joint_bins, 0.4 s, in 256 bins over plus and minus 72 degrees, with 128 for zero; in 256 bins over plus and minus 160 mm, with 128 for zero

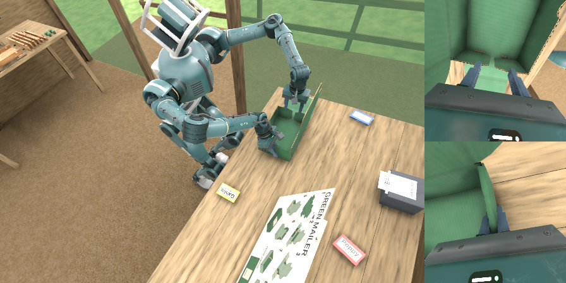R joints 108 23 -126 99 73 -54 85, 540 -106 828, 44 -2 -90, -1 -100 1, 10. L joints 105 25 -112 80 107 -79 -41, 527 128 887, -2 1 -100, -100 2 2, 59. Torso joints 305. Base. Camera 707 -667 1744, -41 43 -80, 84 51 -16

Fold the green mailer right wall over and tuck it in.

121 129 131 126 123 126 128 19 128 128 128 127 128 128 127 138 127 128 128 128
